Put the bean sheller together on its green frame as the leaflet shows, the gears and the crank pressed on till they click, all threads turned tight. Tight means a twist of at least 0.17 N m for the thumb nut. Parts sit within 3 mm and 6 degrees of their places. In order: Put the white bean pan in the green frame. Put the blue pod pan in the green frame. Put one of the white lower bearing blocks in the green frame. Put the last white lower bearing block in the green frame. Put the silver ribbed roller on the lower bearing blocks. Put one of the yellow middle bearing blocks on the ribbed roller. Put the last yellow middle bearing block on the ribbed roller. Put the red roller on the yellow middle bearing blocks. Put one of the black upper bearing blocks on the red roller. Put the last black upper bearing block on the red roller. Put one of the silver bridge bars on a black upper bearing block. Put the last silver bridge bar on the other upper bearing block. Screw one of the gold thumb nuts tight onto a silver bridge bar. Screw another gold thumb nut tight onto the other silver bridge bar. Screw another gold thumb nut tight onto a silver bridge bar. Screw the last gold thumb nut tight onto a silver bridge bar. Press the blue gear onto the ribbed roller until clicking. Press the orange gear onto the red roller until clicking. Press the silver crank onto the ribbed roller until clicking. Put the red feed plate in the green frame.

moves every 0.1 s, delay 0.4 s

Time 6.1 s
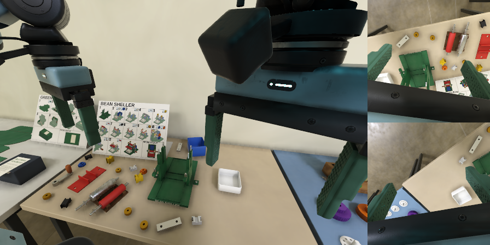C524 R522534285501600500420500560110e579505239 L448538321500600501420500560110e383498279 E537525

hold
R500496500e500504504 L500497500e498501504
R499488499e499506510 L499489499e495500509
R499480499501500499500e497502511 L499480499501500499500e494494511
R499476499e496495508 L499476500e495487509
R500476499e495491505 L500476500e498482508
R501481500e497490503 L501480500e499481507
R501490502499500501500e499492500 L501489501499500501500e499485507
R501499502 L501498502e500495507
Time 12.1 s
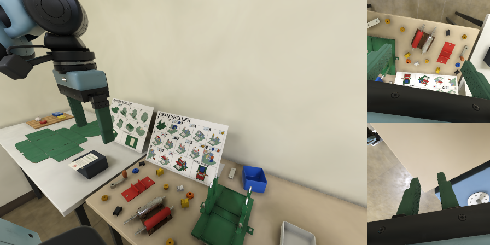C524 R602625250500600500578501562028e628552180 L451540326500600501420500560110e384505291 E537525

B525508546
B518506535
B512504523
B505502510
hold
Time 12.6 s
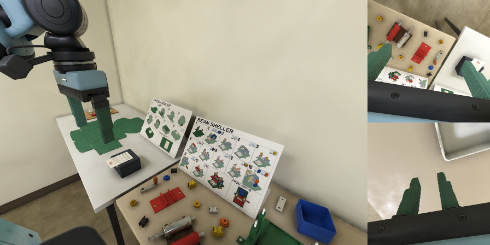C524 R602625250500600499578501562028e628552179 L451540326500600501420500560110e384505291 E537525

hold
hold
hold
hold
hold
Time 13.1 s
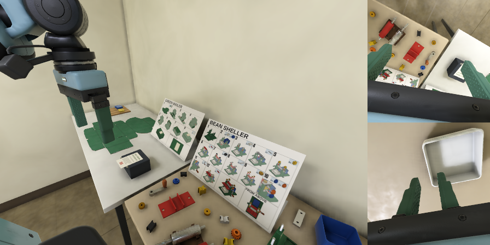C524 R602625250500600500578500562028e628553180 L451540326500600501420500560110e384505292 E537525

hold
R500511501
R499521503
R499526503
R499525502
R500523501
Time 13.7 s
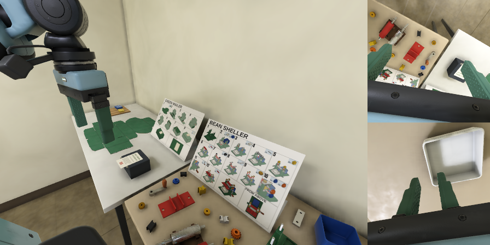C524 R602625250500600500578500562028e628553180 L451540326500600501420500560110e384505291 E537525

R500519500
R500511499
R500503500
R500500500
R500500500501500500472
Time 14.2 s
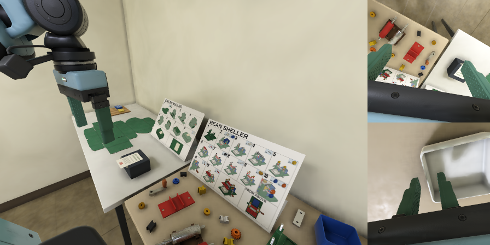C524 R602640251500600500578501562028e628559184 L451540326500600501420500560110e384505291 E537525

hold
hold
hold
hold
hold
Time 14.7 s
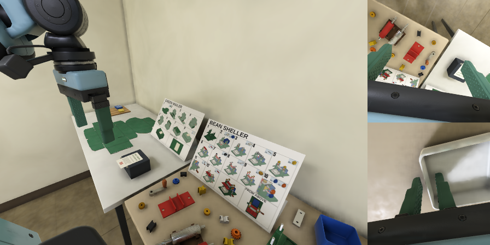C524 R602640251500600500578500562008e628559183 L451540326500600501420500560110e384505291 E537525

R500482500
R499464501e501482496
R496454503
R491451505
R484451509
R478454513
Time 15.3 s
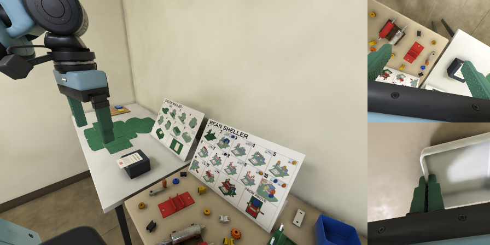C524 R601633251500600501578500562002e628556182 L451540326500600501420500560110e384505291 E537525

R473458516e497479526
R470461518e495476530
R466464519
R464468520
R461472522
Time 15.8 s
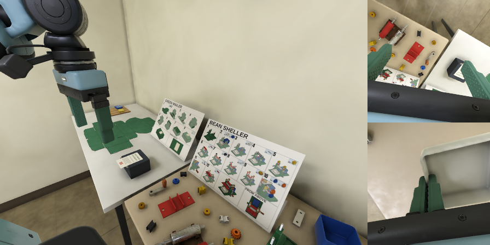C524 R590605257500600500578500562002e628545188 L451540326500600501420500560110e384505291 E537525

R459476523
R457482524
R456489525e478486543
R457501524e476492542
R460514522e475502541
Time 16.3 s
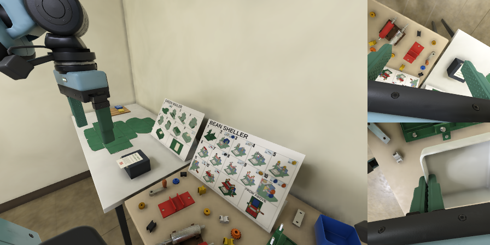C524 R569590269500600500578500562002e622535209 L451540326500600501420500560110e384505291 E537525

R470530516e484513530
R482542510e490521521
R492549504e496526513
R498552500e499528508
R500553499e500529505
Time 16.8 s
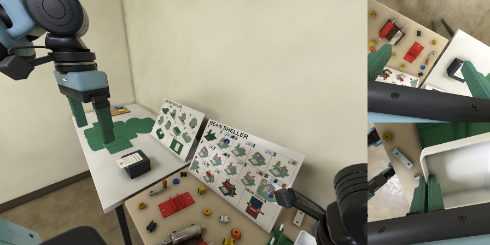C524 R549597279501600500578500562002e610534231 L451540326500600501420500560110e384505291 E537525

R500551500e498528505
R499546500
R499538499500499500500
R500522499
hold
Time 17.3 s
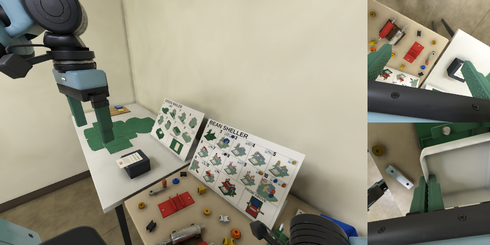C524 R548626280500600500578500562002e608549236 L451540326500600501420500560110e384505291 E537525

hold
hold
R500503500
R501507500
R500508499
R500507500
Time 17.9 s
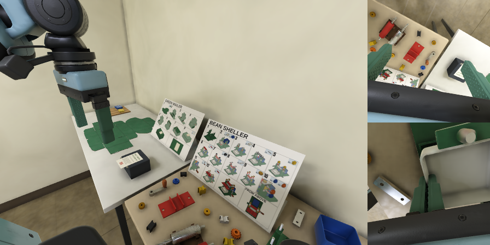C524 R548633280500600500578500563002e607556237 L451540326500600501420500560110e384505291 E537525

R500506500
R500505500
R500503500
hold
hold
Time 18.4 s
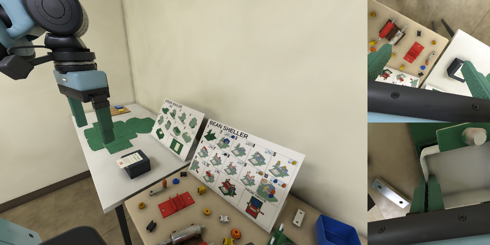C524 R548637280500600500578500563002e607558237 L451540326500600501420500560110e384505291 E537525

R500502500500500501518
hold
hold
hold
R500490500500503500500
R501472500500507500500
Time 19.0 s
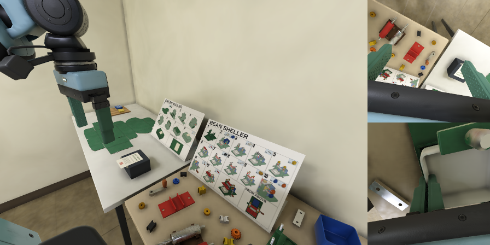C524 R548638280500600500578500563019e607559237 L451540326500600501420500560110e384505292 E537525

R505458503500517500500e505474495
R511452506500531500500e507471492
R519453510499540500500e508473489
R527457513499543500500
R533462517500542500503
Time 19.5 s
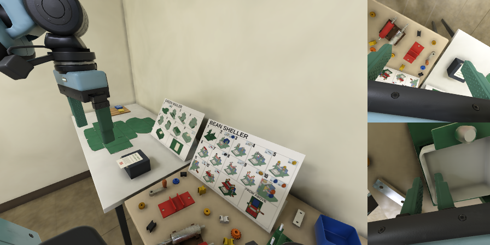C524 R548630280500600500583500556020e608553236 L451540326500600501420500560110e384505291 E537525

R538468519500541500500
R542474521499540500500
R544479522499538499500
R546484523499538499500e500490497
R547489524500539499500
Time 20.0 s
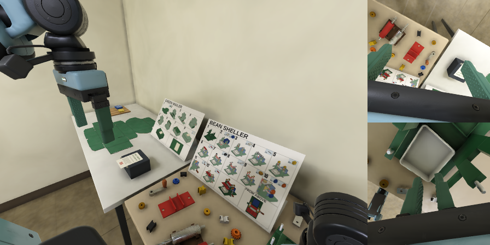C524 R561607287500600501599501485023e613541229 L451540326500600501420500560110e384505291 E537525

R548495524500540499503
R548500524500541499500
R547507523500541499504
R543514522500542499500
R538522520500543499500
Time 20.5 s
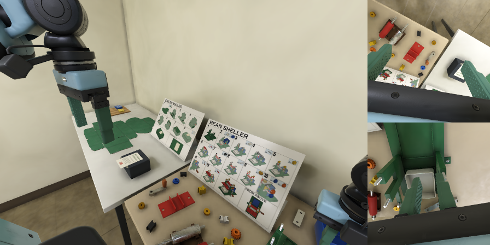C524 R586597300500600500562500421023e613537228 L451540326500600501420500560110e384505291 E537525

R532530517500543499500
R524537512500542499500
R514541508500539499500
R507533504501529499500
R502516501501513499500
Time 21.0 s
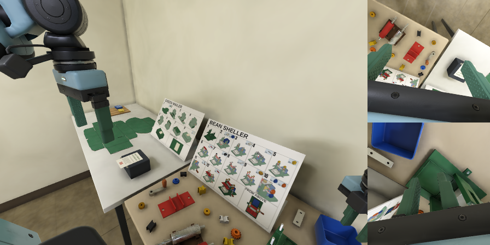C524 R609603312500600500486500401028e608544236 L451540326500600501420500560110e384505291 E537525

R500503500
R499500500500500500500
hold
hold
R502511500500496500500
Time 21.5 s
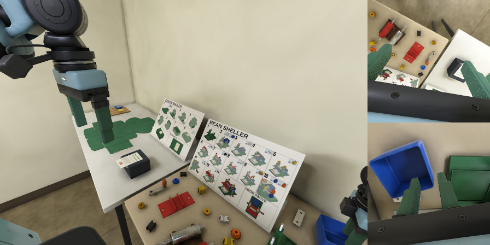C524 R615618315500600500439500421028e605552239 L451540326500600501420500560110e384505291 E537525

R504521499500493501500
R504525499500493501500
R503524499500495500500
R501523499
R500519500
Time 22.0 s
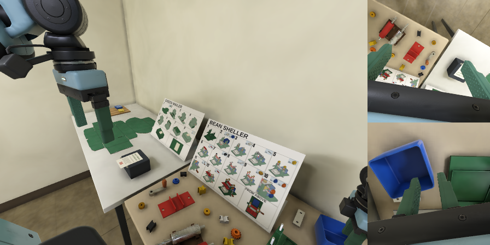C524 R616622315500600500443500418028e605555240 L451540326500600501420500560110e384505291 E537525

R500511500
hold
hold
R500499500500500500472
hold
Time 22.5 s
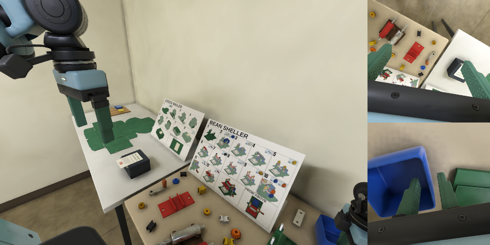C524 R617632315499600500447500415028e603561241 L451540326500600501420500560110e384505291 E537525

hold
hold
hold
hold
R499488500500486501500
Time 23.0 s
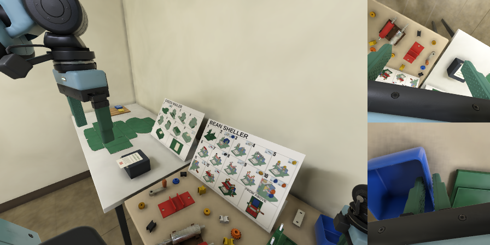C524 R617633314500600500447500415003e603561241 L451540326500600501420500560110e384505291 E537525

R497475500500471501500
R494467501501462500500
R489465500500458500500e504476496
R486462500500457500500
R483461500500457500500
R481462500500457500500
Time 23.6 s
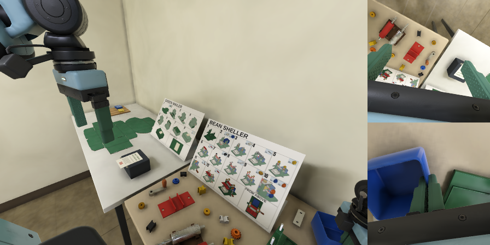C524 R615624314499600500481500402002e605556239 L451540326500600501420500560110e384505291 E537525

R479461501501456501500
R478463500501456501500
R477466500500457500500
R477470500500457500500
R478474500500457501500
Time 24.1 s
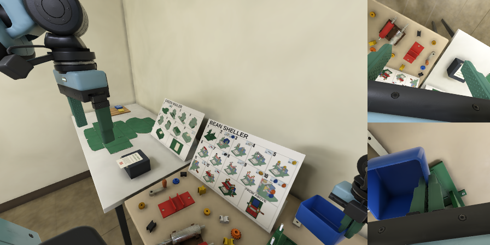C524 R607605314500600500553500415002e606544237 L451540326500600501420500560110e384505291 E537525

R480480500500457501500
R482486500500456501500
R486494500500456501500
R489502500500458501500
R493515500500463500500
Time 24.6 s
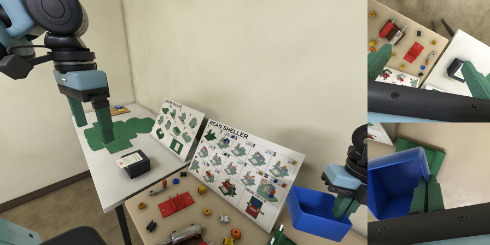C524 R595588314500600500598500481002e605537238 L451540326500600501420500560110e384505291 E537525

R496527500501471500500
R498540500501484501500
R499550499500495501500
R500553499e501524502
R500553499e499523503
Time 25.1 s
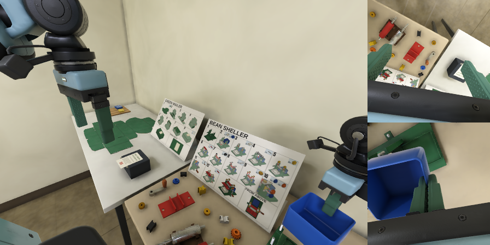C524 R588590314500600500584500555002e605540239 L451540326500600501420500560110e384505291 E537525

R500548500
R499539499
R500522499
R500507500
hold
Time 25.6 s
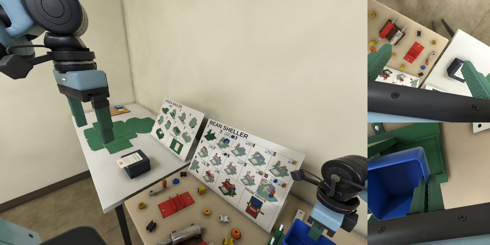C524 R588618314499600500579501562002e605554240 L451540326500600501420500560110e384505291 E537525

hold
R506500505
R512501510499499500500
R512502511
R509502508
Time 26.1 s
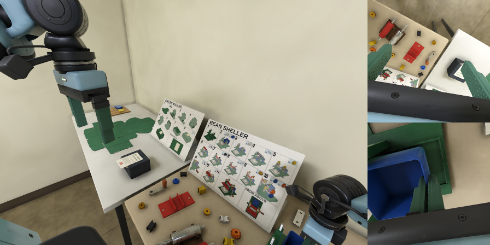C524 R588626314499600500579500562002e605557240 L451540326500600501420500560110e384505291 E537525

R505502504
R501503501
R500504500
R500505500
R500505500
